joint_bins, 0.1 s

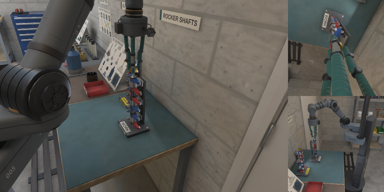R joints -23 -44 35 69 -26 91 -139, 371 455 322, -1 0 -100, 1 100 0, 31. Torso joints 869. Base. Camera 428 -250 608, -1 86 -51, 100 3 3

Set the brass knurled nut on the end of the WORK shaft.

129 127 128 129 129 126 129 47 128 128 128 128
